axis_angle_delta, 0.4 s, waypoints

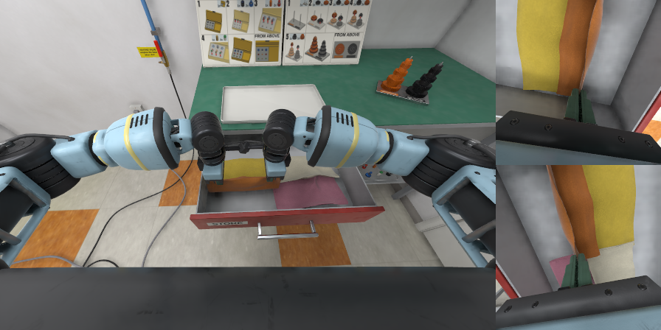R 492 -73 771, 1 0 -100, 100 4 1, 2. L 480 91 772, -1 0 -100, -100 -4 1, 2. Base. Head 0 54. Camera 206 0 1240, 58 0 -81, 0 -100 0

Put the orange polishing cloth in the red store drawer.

right position: -1.9 -0.1 -2.0; rotation: 0.06 0.71 -0.70 0.1; gripper: 0.5
left position: -1.9 -0.1 -1.9; rotation: -0.67 0.65 -0.36 0.1; gripper: 0.5
base: 0.0 0.0 0.0
